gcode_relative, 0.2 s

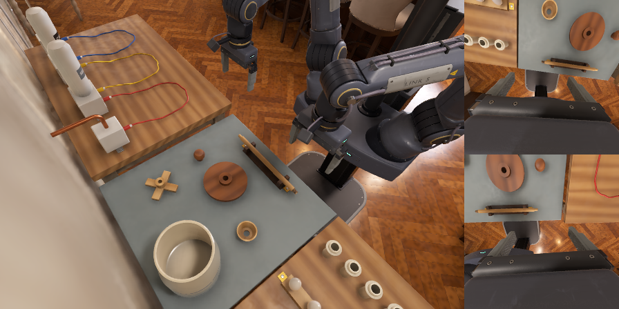R 387 -306 308, 0 0 -100, 0 -100 0, 110. L 444 41 314, 0 0 -100, 0 -100 0, 110. Base. Camera 855 197 858, -38 -42 -82, -76 65 2

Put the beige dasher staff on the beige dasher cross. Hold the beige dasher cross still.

T1 G91 G1 X1.1 Y-1.3 Z-0.8 A0.1 B0.1 C0.0 S110.0
T2 G91 G1 X1.1 Y-1.4 Z-0.4 A0.1 B0.1 C0.0 S110.0
M100 (base) 41.6 -25.4 -1.9
